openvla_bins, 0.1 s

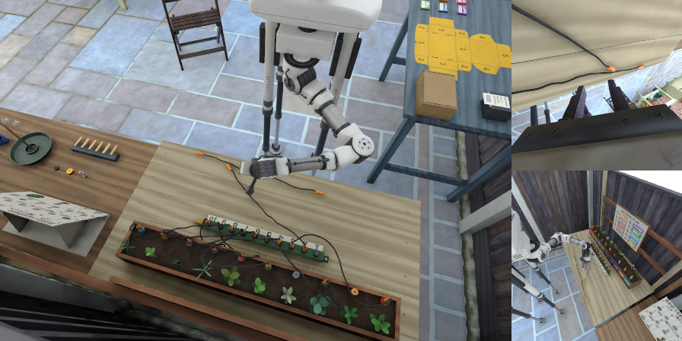R -34 3 1208, -32 4 95, -94 -17 -31, 41. Base. Camera 1151, -2 -50 -86

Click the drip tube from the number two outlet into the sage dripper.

120 122 133 136 127 116 95 128 128 128
